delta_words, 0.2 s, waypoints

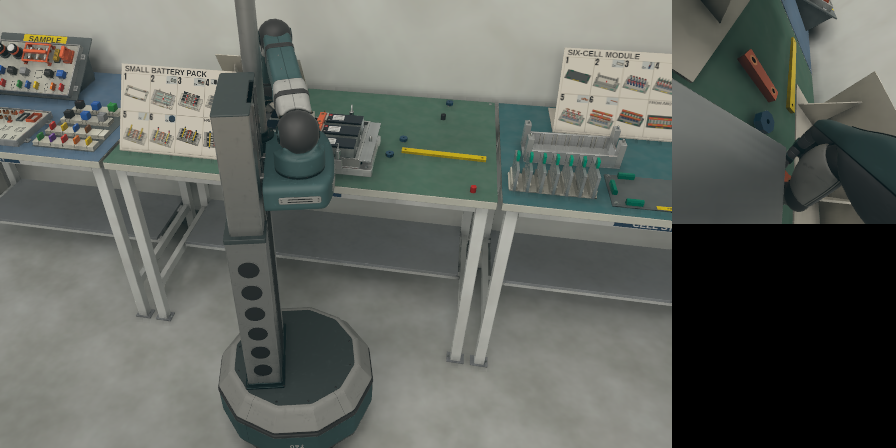R -266 1093 2036, 32 89 33, -71 0 70, 8, tips 15 30 123, 16 63 124, 6 44 69. Base. Camera 1947, -1 63 78, 100 1 0

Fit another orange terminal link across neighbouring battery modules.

R right 1 down 1 near 1 tipaway 0 close 8t501511497i502487496m500500497 B500500500
